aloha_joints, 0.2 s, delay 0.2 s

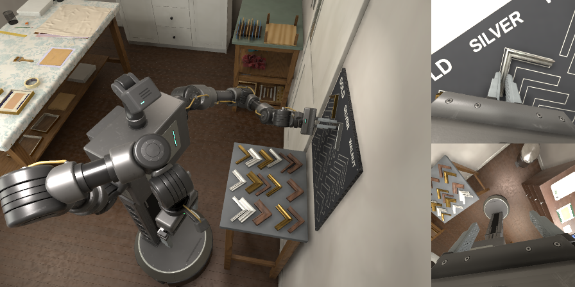R joints 163 25 -125 107 -77 61 158, 393 -234 1476, 0 0 -100, 0 -100 0, 110. L joints 31 56 -28 116 21 -43 0, 656 451 1353, 97 15 18, 24 -67 -71, 12. Torso joints 900. Base. Camera 622 -438 2198, -31 53 -79, 87 49 -1
[0.538, 0.985, -0.495, 2.018, 0.369, -0.746, -0.001, 0.11, 2.849, 0.432, -2.190, 1.875, -1.343, 1.070, 2.762, 1.00, 0.900, 0.000, 0.000, 0.000]

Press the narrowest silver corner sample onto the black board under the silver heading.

[0.540, 0.984, -0.495, 2.015, 0.367, -0.745, 0.000, 0.24, 2.849, 0.433, -2.190, 1.876, -1.343, 1.070, 2.762, 1.00, 0.900, 0.000, 0.000, 0.000]
